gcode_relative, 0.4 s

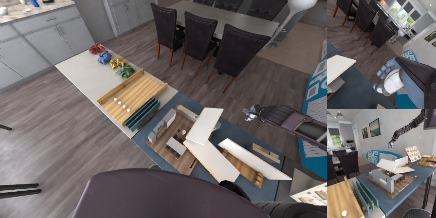R 452 -372 318, 4 -3 -100, 91 -42 4, 20, tips 13 23 104, 20 55 105, 6 55 105, -8 33 56, -18 33 50. Base. Head 10 58. Camera 118 8 811, 52 9 -85, 17 -98 0

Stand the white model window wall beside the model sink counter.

G91 G1 X-34.1 Y-48.9 Z8.4 A0.5 B-0.5 C0.4 S20.2
